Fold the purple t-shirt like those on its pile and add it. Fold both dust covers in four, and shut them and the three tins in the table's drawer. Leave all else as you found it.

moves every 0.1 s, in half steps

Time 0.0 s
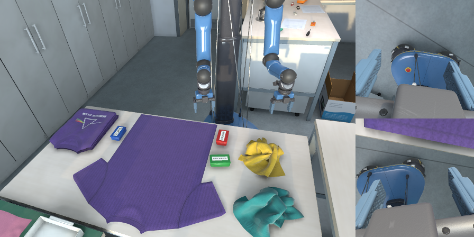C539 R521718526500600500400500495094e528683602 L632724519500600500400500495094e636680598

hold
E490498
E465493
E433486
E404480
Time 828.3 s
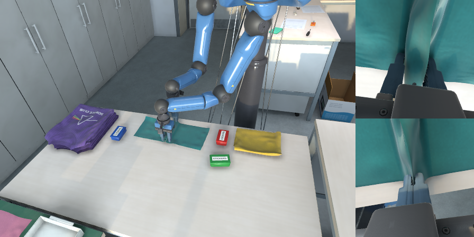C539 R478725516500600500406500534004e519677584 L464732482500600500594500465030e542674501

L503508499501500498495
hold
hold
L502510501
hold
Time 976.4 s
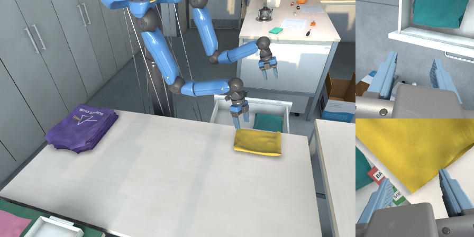C539 R569717485519596479427500432069e484671527 L629695563531594486414534537050e547672608

R499508454501466502500
R499510457503466503500
R501508463503468503500
R500508472501468502500
R499512480501470502500
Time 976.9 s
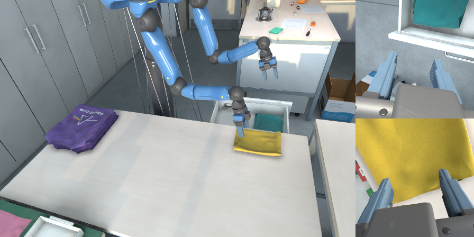C539 R569720475522597488452500412069e486669521 L629695563531594486414534537050e547672608

R500512484501474502500
R500512490501480502500
R499516496500488500500
R500520497500492500500
R500522497500494500500
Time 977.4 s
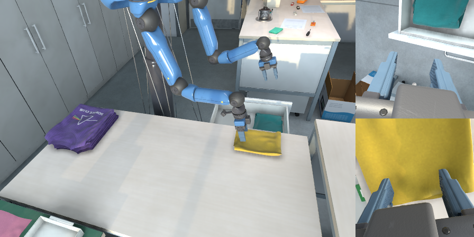C539 R569725473523597492466501406069e487668519 L629695563531594486414534537050e547672608

R500520497500496500500
R500518500500496500500
R500512500
hold
hold
hold
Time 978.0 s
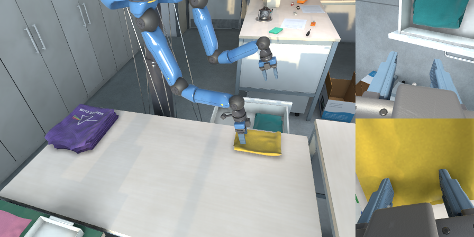C539 R569728473523597493468501405069e488668518 L629695563531594486414534537050e547672608

hold
hold
R500502500
R500506500
R500506500
R498506501
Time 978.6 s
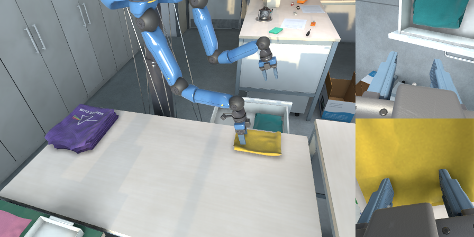C539 R569729473523597493468501405069e488668518 L629695563531594486414534537050e547672608

R498506501
R500508500
R500508500
R500506500
R500508500
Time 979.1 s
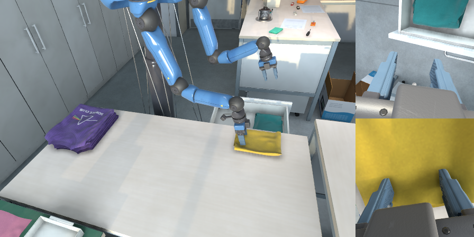C539 R569731473523597493468500405069e488668518 L629694563532594486414534537050e547672608

R498508501
R491508502
R484508505
R478508508
R474508509
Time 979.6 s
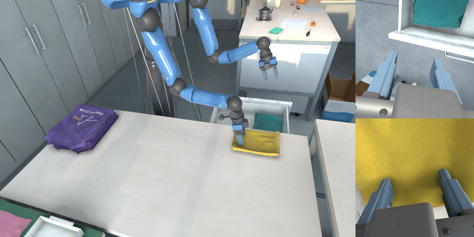C539 R567731473523597492468500405069e485669520 L629695563531594486414534537050e547672608

R472508510
R470508511
R468508511
R466508512
R465508513
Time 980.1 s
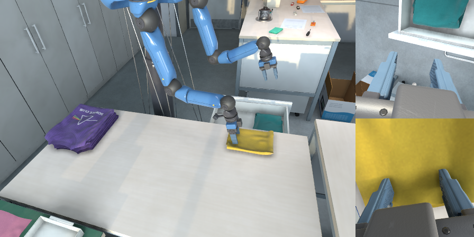C539 R559731476523597492468500405069e479672523 L629695563531594486414534537050e547672608

R463508512
R462508513
R460508514
R459510513
R459510513
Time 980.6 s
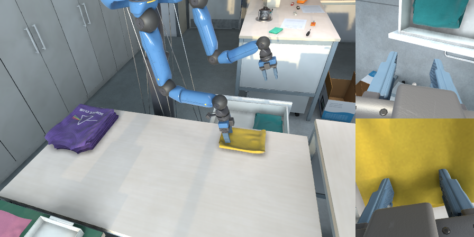C539 R551731479524597492468500405069e471674528 L629695563531594486414534537050e547672608

R459508516
R459508516
R459510513
R459510513
R457508514
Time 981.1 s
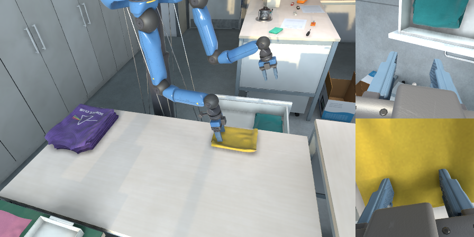C539 R541731482524597492468500405069e462676533 L629695563531594486414534537050e547672608

R459508516
R460508514
R462508513
R462508513
R462508513
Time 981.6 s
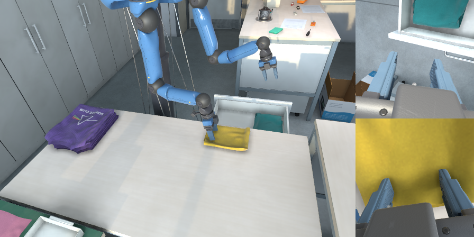C539 R530731486524597492468500405069e454676539 L629695563531594486414534537050e547672608

R463508512
R468508511
R469508510
R470508511
R472508510
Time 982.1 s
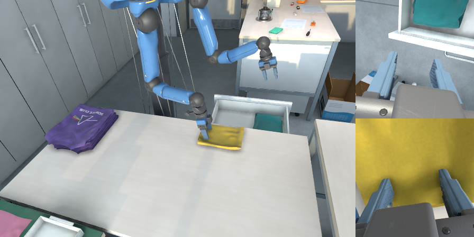C539 R522731488523597492468500405069e448676544 L629695563531594486414534537050e547672608

R474508509
R476508509
R481508508
hold
hold
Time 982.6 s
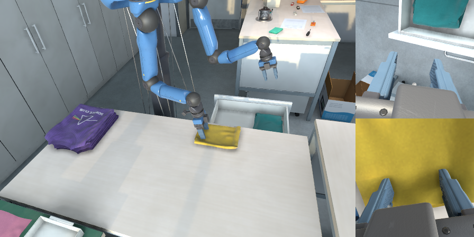C539 R519731489524597492468500405069e446675547 L629695563531594486414534537050e547672608

R496498501501496502500 L488500489
R496486501500492503500 L478502479501500502500
R499476498500492503500 L471502474503500503500
R502472499503490503500 L469502471501498504500
R505472496501488502500 L466504468501498504500
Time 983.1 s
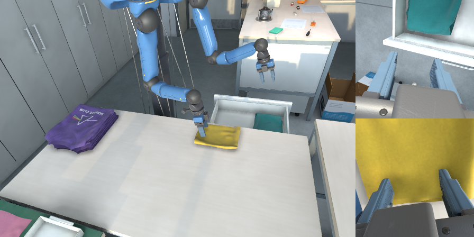C539 R518726489522597494474500403069e447675546 L623695558530595487413532537050e546672607

R506476495500486503500 L465506467
R508482491498482504500 L461508465501500504500
R511486488497476505497 L457508460502500506500
R514488486497472505500 L456508456
R519490482497470505500 L456510456501498504500
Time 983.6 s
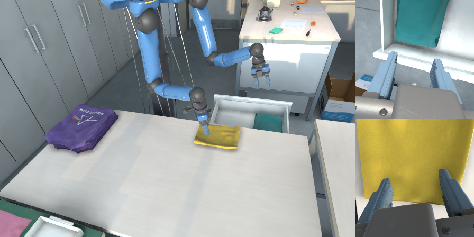C539 R522721486519598497497497400069e452676542 L611697546526596489412528537050e543672604

R525490477494468505500 L456512456502498506500
R530492473494468505500 L454510453502498506500
R533492471495468507500 L452512451502500506500
R534492469495466507500 L452514451502500506500
R536494471494464505497 L454514450502498506500
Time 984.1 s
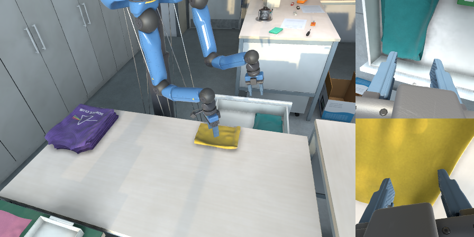C539 R530719478514599497529493405063e462676532 L598701532521597492410523536050e541671598

R536496471494466505496 L454514450501498504500
R534496472495466507500 L454514450501500507500
R531498475495466507500 L454516450500498510500
R529500479497466505500 L455518451500498510500
R526500481500468503500 L457518450499498508500
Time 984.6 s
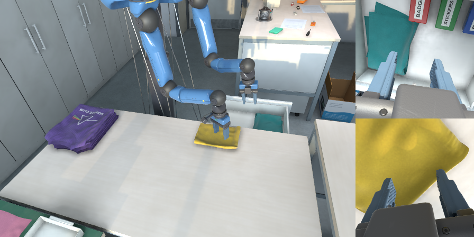C539 R539719471509600497560492420062e472673524 L585706518514599494408516535050e541669591

R525500483503468503500 L458520452499498508500
R525500483501470504497 L458520452499500508500
R524500485501470504500 L459522453501500507500
R523502487503470503500 L462522456501498507500
R523504487501472502500 L464522459499498508500
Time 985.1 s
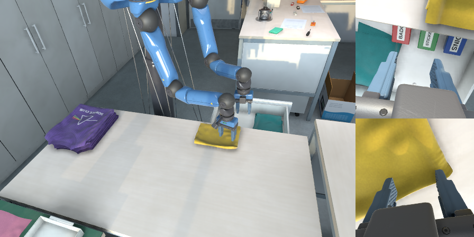C539 R546719467506600501579496439059e481670517 L575711506508600494406509534050e540666583

R521504488500474503500 L467520460501498507500
R518502490501476504500 L468520461501498507500
R517502489503478503500 L471520464501500507500
R515504490501480502500 L475518469499500506500
R514504491500482503500 L479516471499498506500
